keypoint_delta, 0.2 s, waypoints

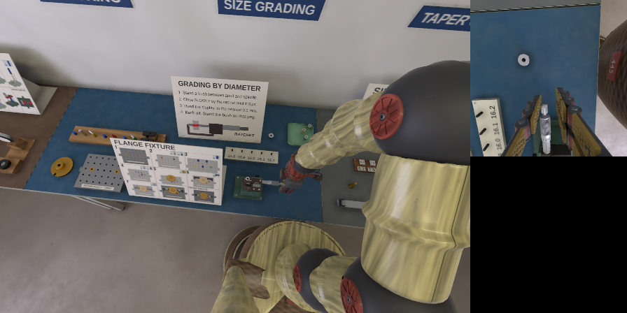R 210 853 253, 0 100 1, -12 1 -99, 27. Camera 937, 0 91 41, 100 0 0

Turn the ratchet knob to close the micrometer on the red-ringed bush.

R501518500498501490499499499
